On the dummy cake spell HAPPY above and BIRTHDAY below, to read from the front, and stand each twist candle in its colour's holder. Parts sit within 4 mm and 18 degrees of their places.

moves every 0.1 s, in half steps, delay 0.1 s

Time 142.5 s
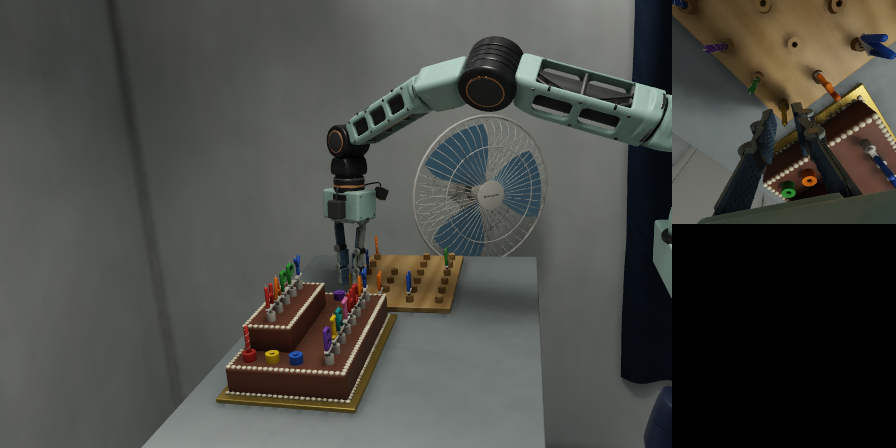C516 R497621573493600493575500434022e560521520

hold
hold
hold
R500496500
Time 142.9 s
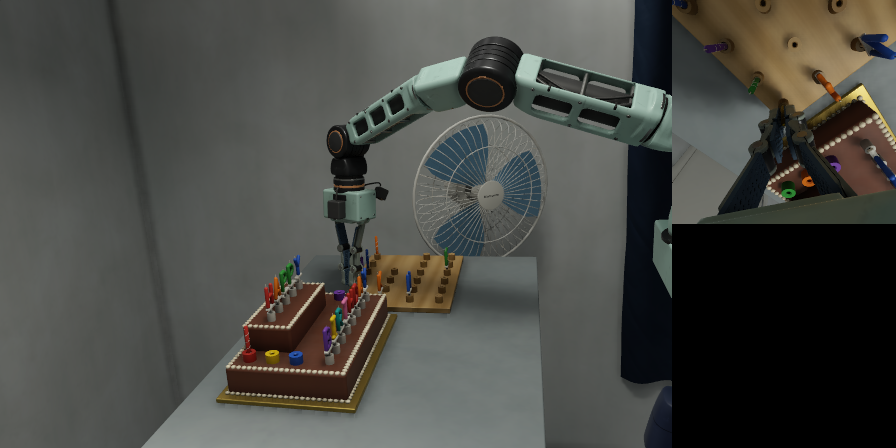C516 R497621573493600493575500434005e560521520

R500478500
R501458496
R501438480500502500500
R498428460
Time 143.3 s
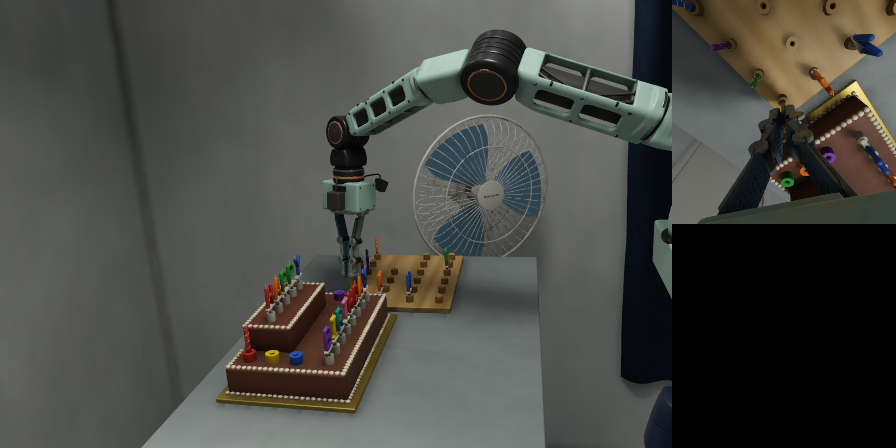C516 R497615572493600493575500434005e561519519

R496436434500502500500
R495454414500504500500
R489472403500506498500
R484480399e508480434
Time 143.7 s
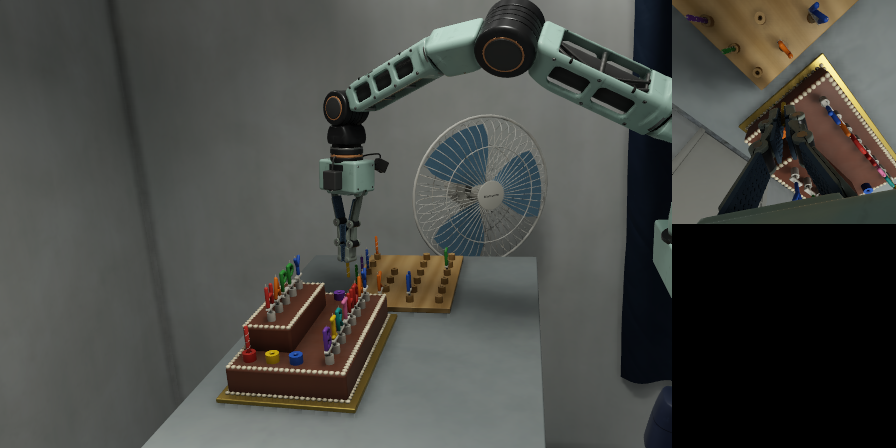C516 R496602554492599493572501431005e566506505

R480484400500504498500e506486436
R476484400500506500500e507490442
R471484403498506500500e506496450
R464484402498504500500
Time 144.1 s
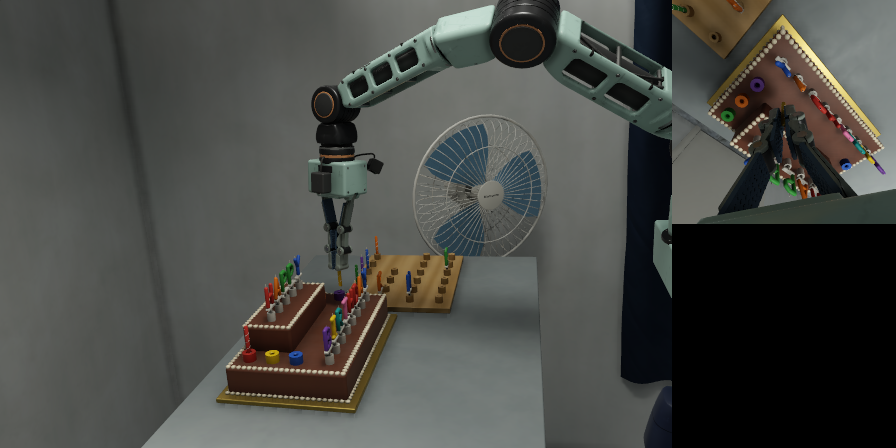C516 R491598532492599493570501428005e567504492

R459484405498504500500
R457486408500504500500
R452486410500504500500
R448486413500506500500
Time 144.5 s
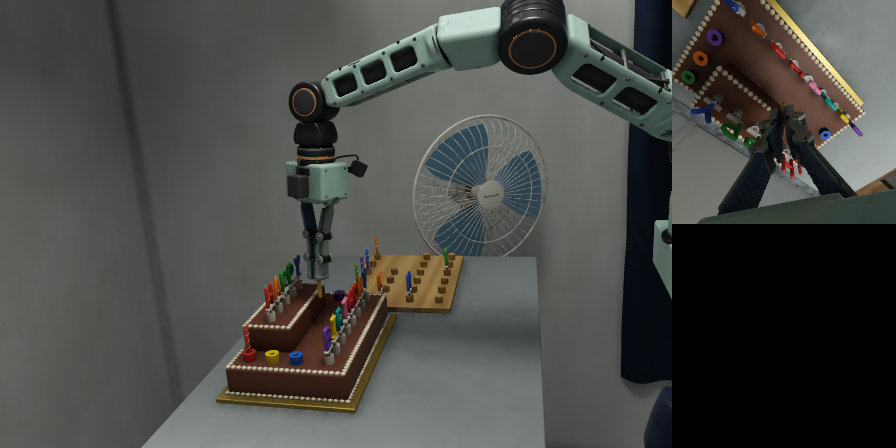C516 R481595512493600494568500426005e566507484

R442490414498506500500
R441498418498504502500
R442514428498504502500
R451528443
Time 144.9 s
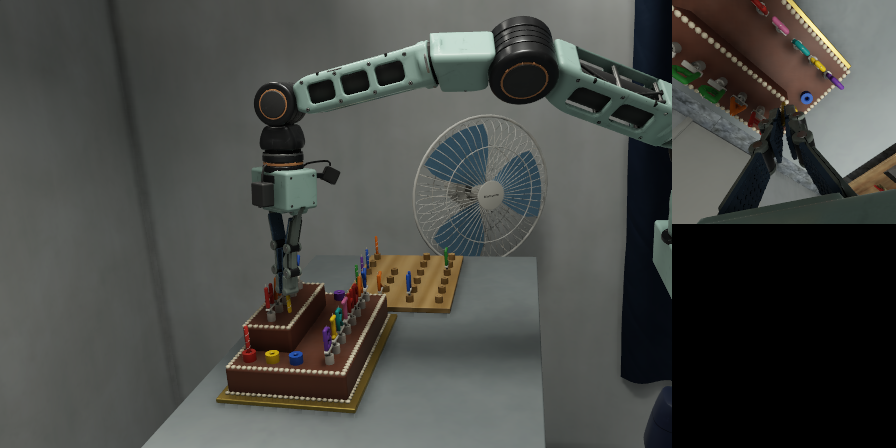C516 R470594496492600494565500424005e562515482

R466542467
R481544481498502500500
R493538491
R498526498
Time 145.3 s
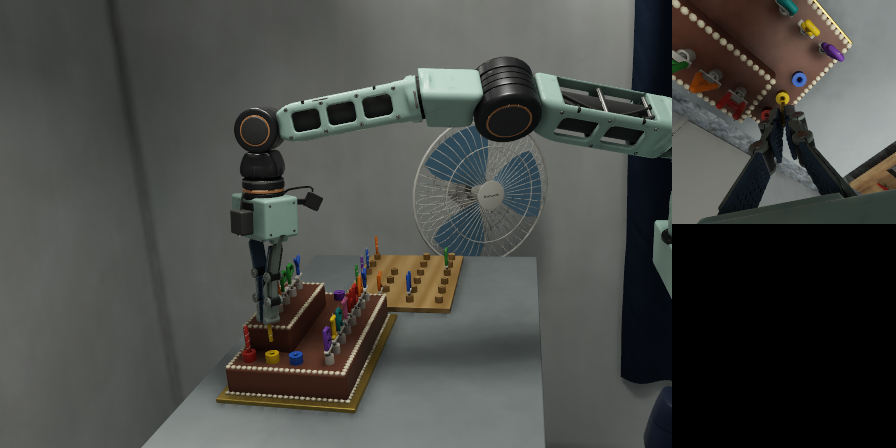C516 R464603489492600493564500423005e556528484

R500512500500500502500
hold
hold
hold
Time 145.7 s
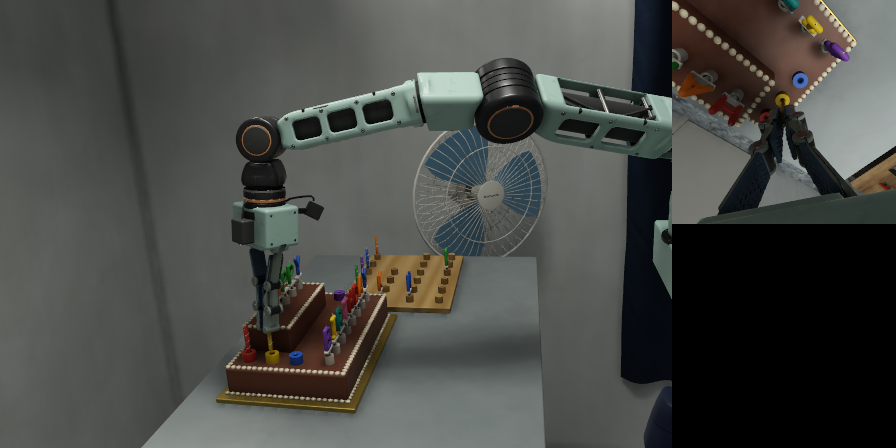C516 R463605489491599494564500423005e556528483

R500502502
R500504502
R500508502
R500510500
R500510500
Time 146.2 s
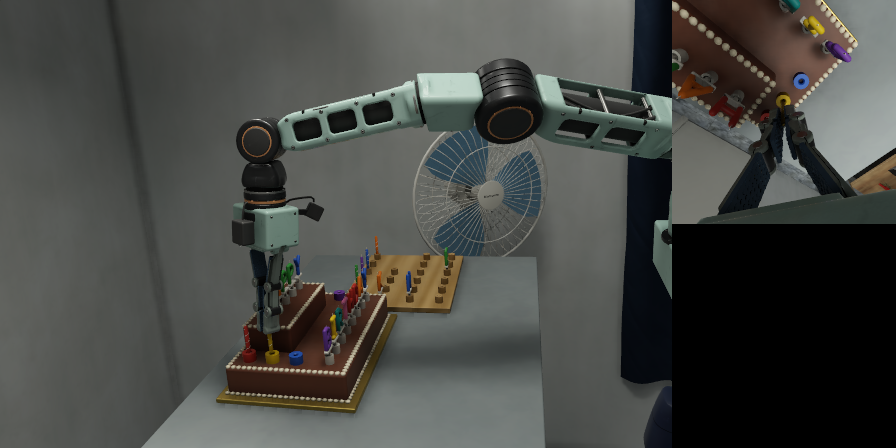C516 R463606489492599494564500423005e556529483

R500510500
R500512500
R500512500
R500514500
